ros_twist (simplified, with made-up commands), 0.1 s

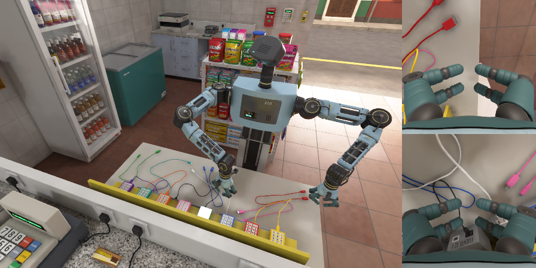R 414 -81 79, 0 0 -100, 49 87 0, 20, tips 19 -18 109, 19 18 109, -19 18 109, -19 -18 109. L 314 390 95, 0 -1 -100, 5 100 0, 16, tips 19 16 109, 19 -16 109, -19 -16 109, -19 16 109. Base. Camera 1124 64 1013, -74 -29 -61, -36 93 0

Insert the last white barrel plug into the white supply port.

right_twist: {linear: {x: -0.102, y: -0.205, z: 0.002}, angular: {x: 0.00, y: -0.01, z: -1.77}}
right_gripper: {position: 0.020}
right_thumb: {thumb_x: 0.000, thumb_y: 0.000, thumb_z: 0.000}
right_index: {index_x: 0.000, index_y: 0.000, index_z: 0.000}
right_middle: {middle_x: 0.000, middle_y: 0.000, middle_z: 0.000}
right_ring: {ring_x: 0.000, ring_y: 0.000, ring_z: 0.000}
left_twist: {linear: {x: 0.000, y: 0.000, z: 0.000}, angular: {x: 0.00, y: 0.00, z: 0.00}}
left_gripper: {position: 0.016}
left_thumb: {thumb_x: 0.000, thumb_y: 0.000, thumb_z: 0.000}
left_index: {index_x: 0.000, index_y: 0.000, index_z: 0.000}
left_middle: {middle_x: 0.000, middle_y: 0.000, middle_z: 0.000}
left_ring: {ring_x: 0.000, ring_y: 0.000, ring_z: 0.000}
cmd_vel: {linear: {x: 0.000, y: 0.000}, angular: {z: 0.00}}
